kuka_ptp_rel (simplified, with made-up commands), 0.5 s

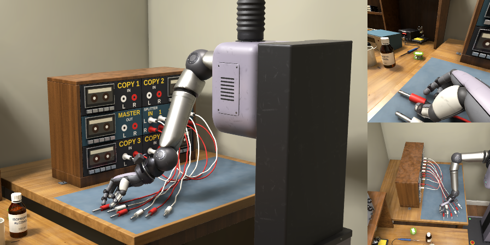R joints 93 -1 32 100 -13 45 16, 429 146 816, -3 68 -73, 100 4 -1, 10, tips 13 23 104, 13 56 106, 5 36 62, -9 33 55. Torso joints 825. Base. Camera -802 1023 1334, 71 -68 -19, -69 -72 0

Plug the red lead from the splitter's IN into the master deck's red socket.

PTP_REL {A1 -0.18, A2 -0.25, A3 0.04, A4 -0.36, A5 0.15, A6 -0.09, A7 -0.03}
GRIP(5.3)
SET_thumb({thumb_x 1.0, thumb_y 4.8, thumb_z -0.2})
SET_index({index_x 0.9, index_y -6.1, index_z 0.8})
